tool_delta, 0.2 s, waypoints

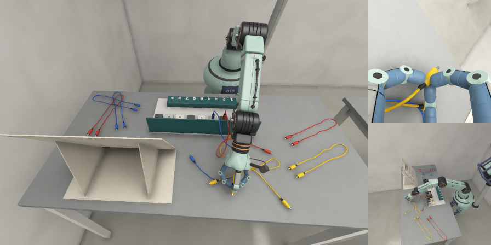R 166 642 247, -12 80 -58, -93 -30 -22, 10, tips 0 -15 132, 8 5 131, -11 8 133. Base. Camera 688, -2 74 67, 100 2 0

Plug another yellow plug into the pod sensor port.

R503502497500500500490t500505497i499499500m506493495
